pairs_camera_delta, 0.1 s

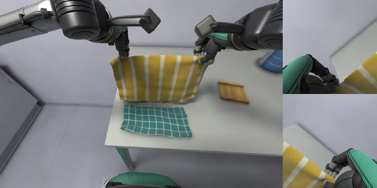R 183 -110 385, 0 43 90, -2 -90 43, 6, tips 15 38 123, 24 59 125, 6 59 124, -10 43 56, -22 42 51. L -57 -127 390, 2 42 91, -12 90 -42, 0, tips 17 -40 126, 26 -50 126, 8 -49 126, -10 -43 56, -22 -42 51. Base. Head 3 46. Camera 489, -1 -62 -79

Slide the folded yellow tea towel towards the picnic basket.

R: position x=+1 y=-5 z=+23 rotation rx=+0.8 ry=+0.0 rz=+0.0 grip=-6 thumb thumb_x=+2 thumb_y=+13 thumb_z=-5 index index_x=-1 index_y=-7 index_z=-3 middle middle_x=+0 middle_y=-6 middle_z=-2 ring ring_x=+0 ring_y=+0 ring_z=+0 little little_x=+1 little_y=-1 little_z=+0 | L: position x=+1 y=-5 z=+23 rotation rx=+0.8 ry=+0.0 rz=+0.0 thumb thumb_x=+1 thumb_y=-24 thumb_z=-9 index index_x=-5 index_y=+12 index_z=-4 middle middle_x=-3 middle_y=+10 middle_z=-6 ring ring_x=+0 ring_y=+0 ring_z=+0 little little_x=+0 little_y=+0 little_z=+0 | base forward=+0 left=+0 turn_left=+0.0
